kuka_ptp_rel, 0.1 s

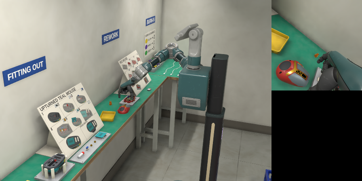R joints 109 51 -119 121 54 -62 83, 527 -136 860, 0 0 -100, 100 -1 0, 58, tips 15 -4 125, 15 94 126, 6 43 75, -10 41 66, -21 39 60. Torso joints 589. Base. Camera -219 1731 1656, 32 -88 -35, -94 -34 1

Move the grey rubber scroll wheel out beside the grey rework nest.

PTP_REL {A1 0.98, A2 2.82, A3 -0.76, A4 -0.63, A5 0.99, A6 1.48, A7 -3.54}
GRIP(45.2)
SET_thumb({thumb_x 0.1, thumb_y 1.6, thumb_z -1.1})
SET_index({index_x 0.0, index_y -2.5, index_z -3.9})
